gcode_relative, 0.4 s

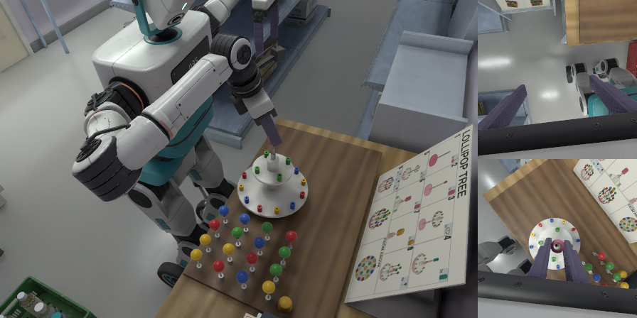R 419 -118 259, 25 23 -94, 66 -75 0, 24. L 250 299 258, 0 0 -100, 0 -100 0, 128. Base. Camera 612 -690 823, -31 61 -73, 92 40 -6

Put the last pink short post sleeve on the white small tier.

T1 G91 G1 X-0.8 Y0.8 Z-11.4 A-0.2 B-0.1 C0.7 S14.4
